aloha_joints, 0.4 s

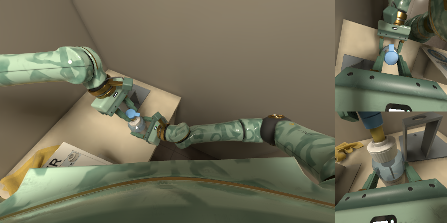R joints 43 23 -96 105 -14 -28 71, 325 118 62, 36 86 -38, 92 -38 0, 66. L joints 87 50 -97 127 114 -78 -19, 326 121 180, -15 -33 -93, -91 42 0, 34. Torso joints 389. Base. Camera 113 -3 587, 47 -2 -88, -4 -100 0
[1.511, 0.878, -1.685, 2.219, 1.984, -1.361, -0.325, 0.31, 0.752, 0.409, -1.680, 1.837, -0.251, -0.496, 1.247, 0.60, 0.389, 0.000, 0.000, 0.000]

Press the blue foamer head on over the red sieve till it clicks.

[1.509, 0.879, -1.686, 2.220, 1.982, -1.361, -0.325, 0.51, 0.754, 0.409, -1.680, 1.838, -0.248, -0.498, 1.246, 0.85, 0.389, 0.000, 0.000, 0.000]
